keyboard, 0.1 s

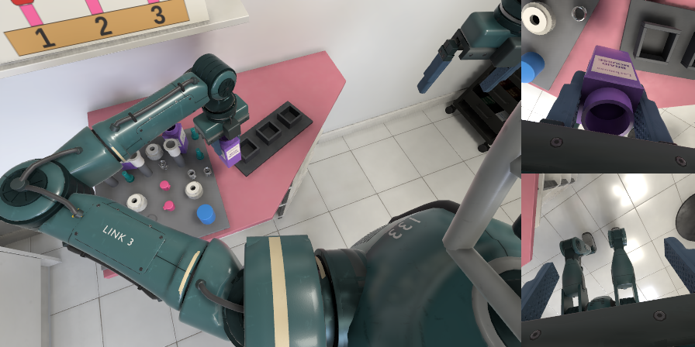R 362 348 352, 0 100 0, 100 0 4, 110. L -77 537 341, 0 100 -1, 76 1 64, 45. Base. Camera 705, 1 90 44, 100 -1 0

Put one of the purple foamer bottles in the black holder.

L> d15 f2 w17 q1 x10
